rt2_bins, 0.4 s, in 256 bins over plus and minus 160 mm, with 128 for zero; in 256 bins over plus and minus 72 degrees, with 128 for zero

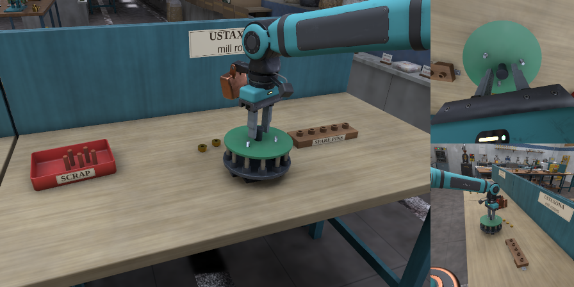R 596 -119 921, 0 0 -100, 17 99 0, 40. Base. Camera 225 545 1294, 53 -70 -48, -79 -61 0

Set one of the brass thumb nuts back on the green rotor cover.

0 129 128 138 128 128 130 162 128 128 128
